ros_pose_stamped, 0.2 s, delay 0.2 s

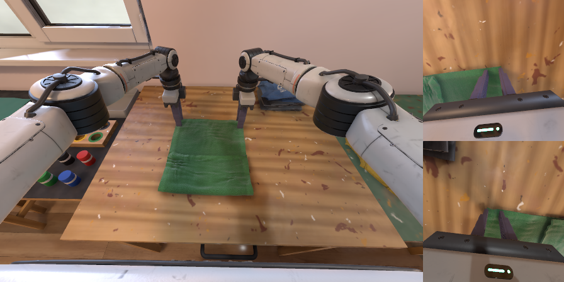R 633 -115 841, -1 0 -100, -100 0 1, 31. L 643 150 841, 0 0 -100, 100 0 0, 30. Base. Camera 146 1 1304, 63 1 -77, 1 -100 0
right_pose: {position: {x: 0.6331, y: -0.1148, z: 0.8408}, orientation: {x: 0.706, y: -0.709, z: -0.003, w: 0.004}}
right_gripper: {position: 0.0310}
left_pose: {position: {x: 0.6425, y: 0.1498, z: 0.8412}, orientation: {x: -0.708, y: -0.706, z: 0.001, w: 0.001}}
left_gripper: {position: 0.0299}
base: {forward: 0.0000, left: 0.0000, turn_left: 0.000}

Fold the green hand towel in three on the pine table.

right_pose: {position: {x: 0.6340, y: -0.1149, z: 0.8295}, orientation: {x: 0.705, y: -0.709, z: 0.000, w: 0.001}}
right_gripper: {position: 0.0280}
left_pose: {position: {x: 0.6417, y: 0.1497, z: 0.8313}, orientation: {x: -0.708, y: -0.706, z: 0.001, w: 0.001}}
base: {forward: -0.0001, left: 0.0000, turn_left: 0.000}
